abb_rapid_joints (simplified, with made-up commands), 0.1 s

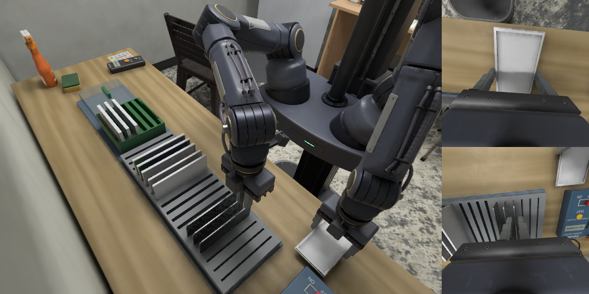R joints -13 71 49 62 -60 82 62, 522 110 931, -1 5 -100, 1 100 5, 13. L joints -20 37 -43 119 13 27 -28, 384 286 832, 1 -1 -100, 1 100 -1, 85. Torso joints 508. Base. Camera 777 316 1449, -45 -52 -73, -77 64 2
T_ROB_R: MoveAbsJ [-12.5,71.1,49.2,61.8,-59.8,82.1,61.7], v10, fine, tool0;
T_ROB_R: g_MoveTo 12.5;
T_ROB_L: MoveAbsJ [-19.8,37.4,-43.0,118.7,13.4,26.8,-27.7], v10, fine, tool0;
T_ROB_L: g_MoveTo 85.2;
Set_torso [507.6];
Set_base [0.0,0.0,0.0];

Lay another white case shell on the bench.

T_ROB_R: MoveAbsJ [-14.4,73.5,46.9,58.1,-61.0,83.0,60.4], v150, fine, tool0;
T_ROB_L: MoveAbsJ [-20.0,37.7,-43.3,118.9,13.1,26.1,-27.5], v40, fine, tool0;
T_ROB_L: g_MoveTo 79.2;
Set_base [0.0,-0.1,0.0];
